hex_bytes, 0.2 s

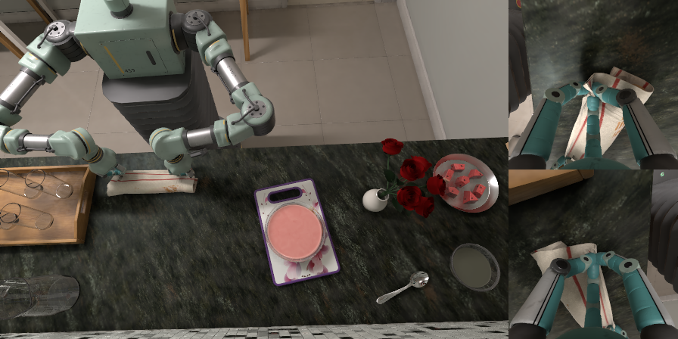R -546 967 367, 0 100 0, 69 0 73, 0, tips 0 -2 146, 5 7 146, -8 4 142. L -286 968 362, 0 100 0, 73 0 -69, 2, tips 0 4 147, 8 -8 147, -11 -6 144. Base. Camera 1899, -4 93 36, 100 4 0

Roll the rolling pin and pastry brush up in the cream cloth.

800800800800800800FFF8006BF89F9398B38E770D88D8AF800800800800800800FFF8009478A09377508EA7197748B3800800800
